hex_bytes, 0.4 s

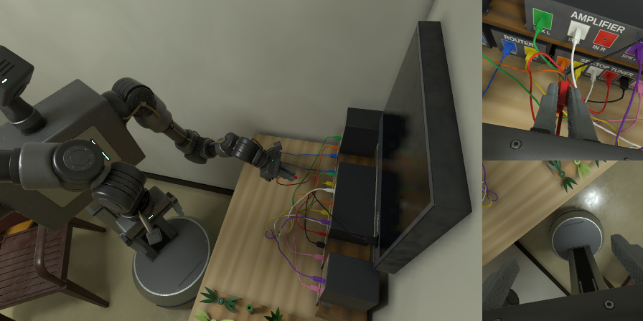R -279 617 259, 0 100 0, -66 0 -75, 110. L 70 876 552, 75 64 -16, -21 0 -98, 13. Base. Camera 1084, -11 80 59, 99 13 0

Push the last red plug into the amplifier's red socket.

800800800800800800000A7BA3BAA576C80087FFFF800800800
